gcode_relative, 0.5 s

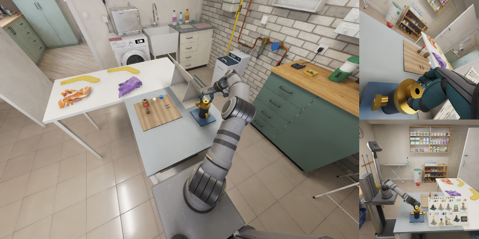R 482 -300 152, 0 -1 -100, 66 75 0, 32, tips 14 19 104, 18 63 105, 3 63 105. Base. Head -26 50. Camera 9 123 695, 58 -28 -77, -44 -90 0

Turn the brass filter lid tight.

G91 G1 X1.2 Y1.8 Z-0.1 A0.0 B-0.2 C-39.5 S14.8
M100 (thumb) 0.7 6.5 -2.0
M100 (index) 0.1 -6.3 -2.0
M100 (middle) 0.0 -4.1 -0.7
